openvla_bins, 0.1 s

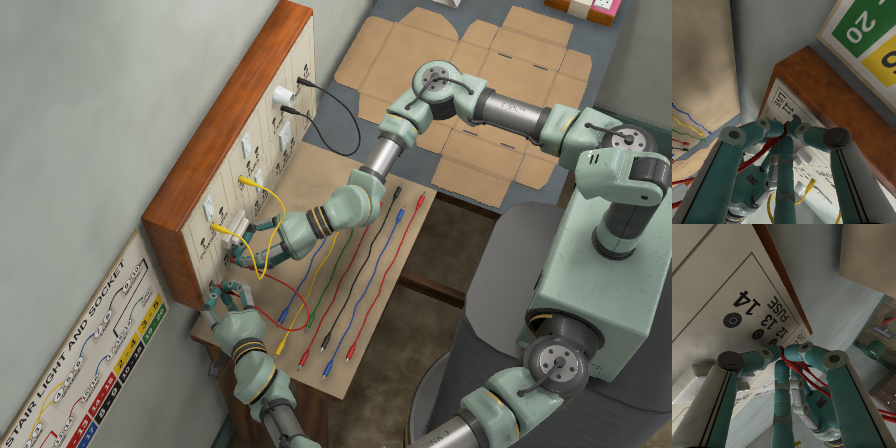R -179 67 1636, -90 42 8, 40 89 -21, 7, tips 0 -12 146, 11 3 144, -10 3 144. L -207 128 1603, -36 -59 72, -92 9 -38, 7, tips 0 13 147, 10 -3 144, -10 -4 144. Base. Camera 1660, 0 -49 -87

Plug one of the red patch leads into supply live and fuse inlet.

128 128 128 128 128 128 0 128 128 128 128 128 128 128 128 128 128 128 128 128 128 128 0 128 128 128 128 128 128 128 128 128 128 128 128
